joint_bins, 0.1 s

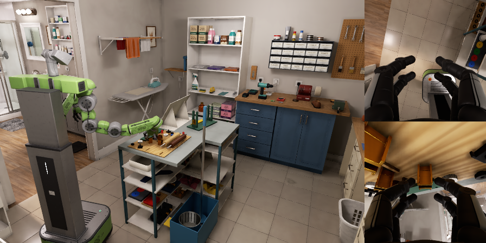R joints 64 -1 61 43 99 -144 -126, 410 -507 64, 49 44 -75, -67 74 0, 36, tips 18 -26 147, 18 26 147, -18 26 146, -18 -26 147. L joints 1 -33 85 72 126 140 -145, 483 202 119, 26 0 -97, 0 -100 0, 38, tips 18 27 147, 18 -27 147, -18 -28 147, -18 27 147. Torso joints 669. Base. Camera -1293 -1238 896, 90 24 -35, 26 -97 1

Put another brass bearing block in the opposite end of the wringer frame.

128 129 123 129 125 131 123 73 128 128 128 128 128 128 128 128 128 128 128 128 128 128 128 128 128 128 128 76 128 128 128 128 128 128 128 128 128 128 128 128 128 128 128 128
